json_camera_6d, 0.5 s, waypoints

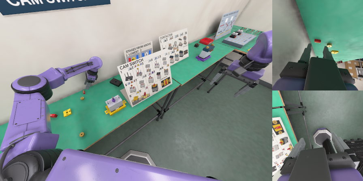R 426 -14 438, 0 63 77, 65 59 -48, 94. L -383 -39 705, -53 71 47, 42 70 -57, 43. Base. Camera 587, 0 -63 -77
{"right": {"position": [0.426, -0.014, 0.438], "rotation": [0.761, -0.503, 0.411, 0.649, 0.588, -0.482], "gripper": 0.094}, "left": {"position": [-0.383, -0.039, 0.705], "rotation": [0.732, 0.109, 0.673, 0.424, 0.700, -0.574], "gripper": 0.043}, "base": [0.000, 0.000, 0.000]}

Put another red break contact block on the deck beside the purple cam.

{"right": {"position": [0.425, -0.014, 0.438], "rotation": [0.761, -0.503, 0.411, 0.649, 0.588, -0.482], "gripper": 0.094}, "left": {"position": [-0.424, -0.002, 0.721], "rotation": [0.734, 0.115, 0.670, 0.416, 0.703, -0.577], "gripper": 0.043}, "base": [0.000, 0.000, 0.000]}
